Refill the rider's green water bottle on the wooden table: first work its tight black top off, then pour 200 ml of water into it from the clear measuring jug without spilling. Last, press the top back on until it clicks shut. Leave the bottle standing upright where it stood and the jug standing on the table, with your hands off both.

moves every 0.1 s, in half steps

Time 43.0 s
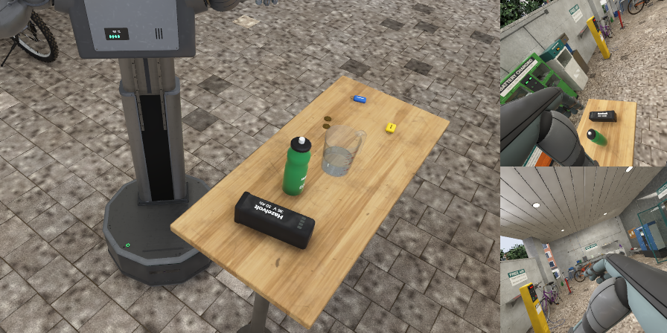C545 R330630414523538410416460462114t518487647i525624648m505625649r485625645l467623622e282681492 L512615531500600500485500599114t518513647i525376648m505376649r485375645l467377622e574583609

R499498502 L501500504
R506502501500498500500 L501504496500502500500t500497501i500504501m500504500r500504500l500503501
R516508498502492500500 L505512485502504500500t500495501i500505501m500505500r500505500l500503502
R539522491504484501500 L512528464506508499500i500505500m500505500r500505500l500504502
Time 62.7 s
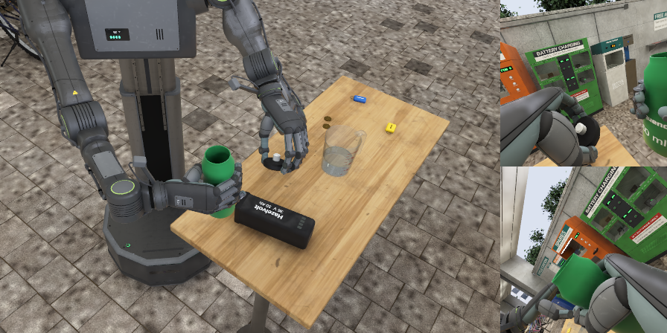C545 R500676428560500580580500440018t518534645i525574647m506567647r485575644l467605629e401687473 L529688444493591458431526567053t518478648i525406649m505408649r485415645l467413630e543714529

L573600546525476500500
L571600549523476501500
L570600551523476501500
L570600551522478499500
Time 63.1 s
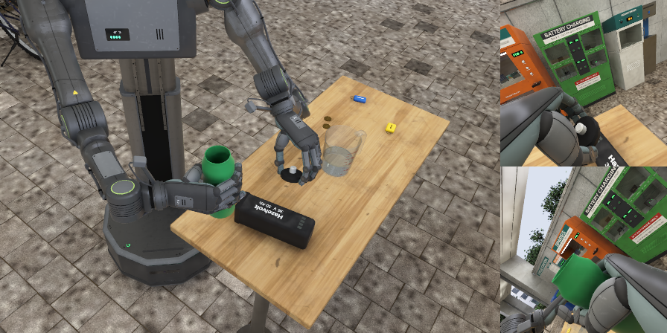C545 R500677428560500580580500440018t518534645i525574647m506567647r485575644l467605629e401687473 L541704451496595469423517561053t518478648i525406649m505408649r485415645l467413630e547717543

L568600554525478500500
L569600556525478500500
L567598558523478501500
L567598558522478499500
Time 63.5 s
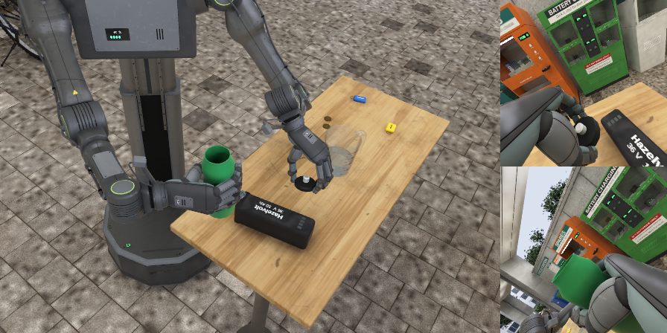C545 R500677428560500580580500440018t518534645i525574647m506567647r485575644l467605629e401687473 L555724462499599484414507551053t518478648i525406649m505408649r485415645l467413630e550719555

L565598558520478499500
L563596557520478499500
Rt503535489m500492497r501493498l501499500 L553592551516482500500
L541586542514486499500t504454484
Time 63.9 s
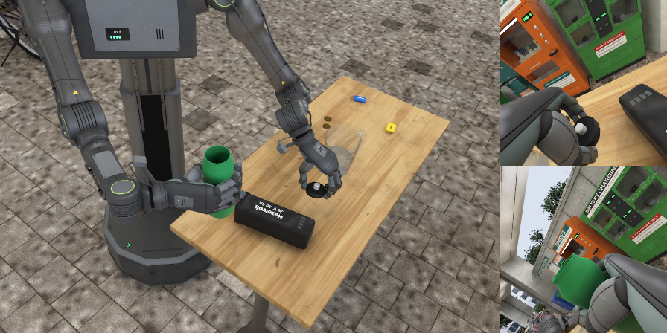C545 R500677428560500580580500440018t518534645i525574647m506567647r485575644l467605629e401687473 L566741471500600496409501540053t518478648i525406649m505408649r485415645l467413630e551721564

L525576529
L512564516504496499500
L502546508
L497530503
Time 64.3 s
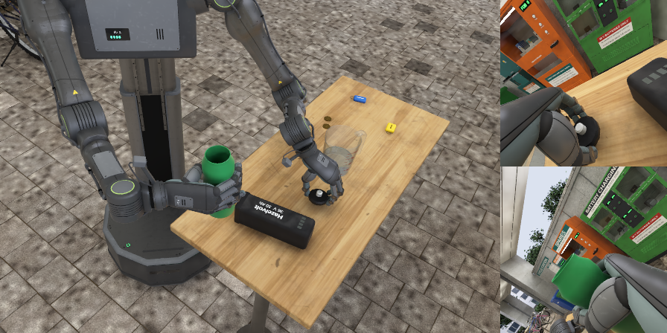C545 R500677428560500580580500440019t518534645i525574647m505567647r486574643l468605629e401687473 L569754475500600500407500537053t518478648i525406649m505408649r485415645l467413630e547724569

L496514501
hold
L499500502
hold
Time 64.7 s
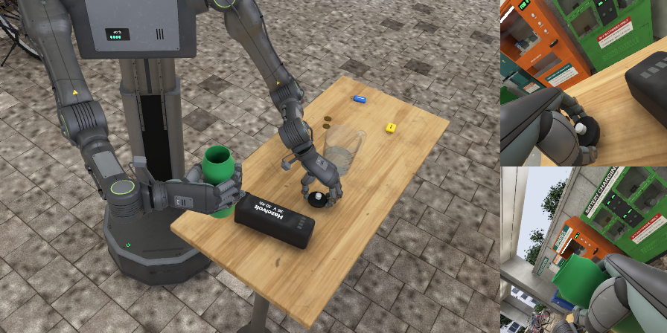C545 R500677428560500580580500440019t518534645i525574647m505567647r486574643l468605629e401687473 L569756475500600500407500537053t518478648i525406649m505408649r485415645l467413630e546725569

Rt503536488l499499500
hold
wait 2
R494496508t503537487i499488497m500490495r500492497l500493501 L496496501
hold
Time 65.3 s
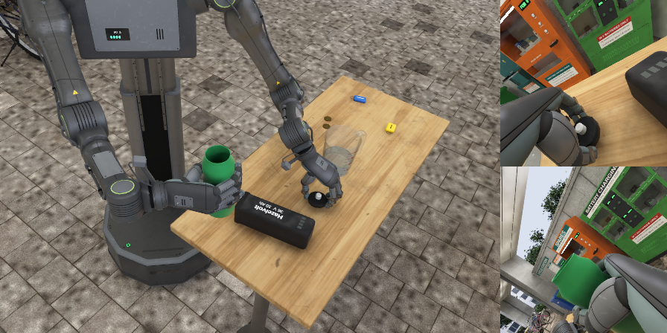C545 R500676429560500580580500440018t519534645i524574647m505566646r485573643l467600629e401687473 L569756475500600500407500537053t518478648i525406649m505408649r485415645l467413630e546725569

Rl500496501
hold
R497496503
hold
Rt501537487m501492497r501495499l501500500
hold
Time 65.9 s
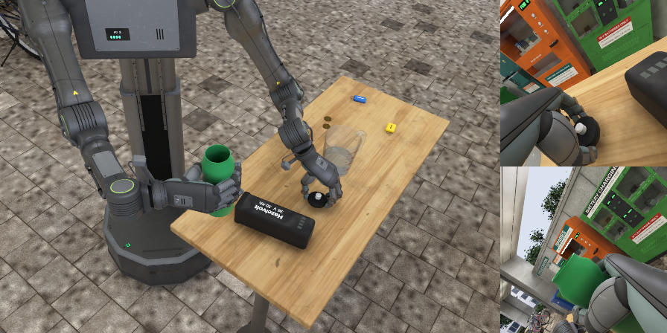C545 R499676429560500580580500440018t519534645i524574647m505566646r485573642l467600630e401688473 L569756475500600500407500537053t518478648i525406649m505408649r485415645l467413630e546725569

L498500500
L498502500
L496504501
L497504503
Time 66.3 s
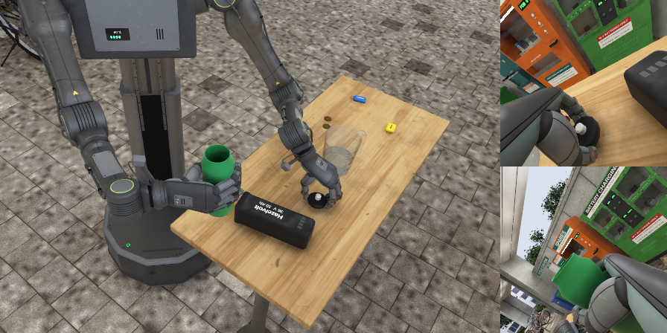C545 R499676429560500580580500440018t519534645i524574647m506566646r486573643l468600630e401688473 L569757475500600500407500537053t518478648i525406649m505408649r485415645l467413630e545725569

L497504503
L499504502
L499504502
Ri500489498m500493498l500501500 L499504502
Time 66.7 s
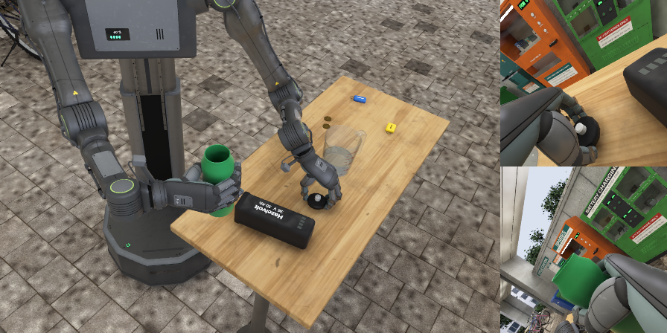C545 R499676429560500580580500440018t519534645i524574647m506566646r486573643l468600630e401688473 L569758475500600500407500537053t518478648i525406649m505408649r485415645l467413630e545725569

L499504502
L499506502
L499496502
hold
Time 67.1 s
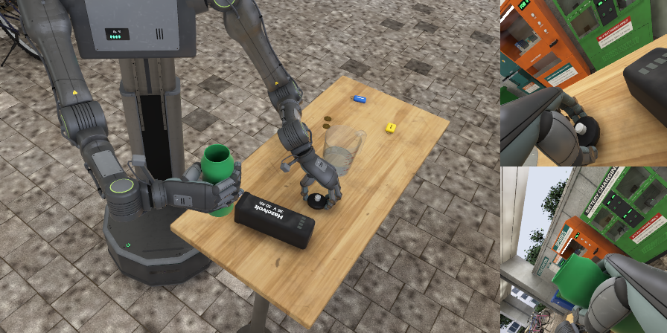C545 R499676429560500580580500440019t519534645i524575647m505567647r486573643l467602630e401688473 L569758475500600500407500537053t518478648i525406649m505408649r485415645l467413630e545725569

hold
hold
hold
hold
Lt493513499i500485500m500483500r500484501l503495501
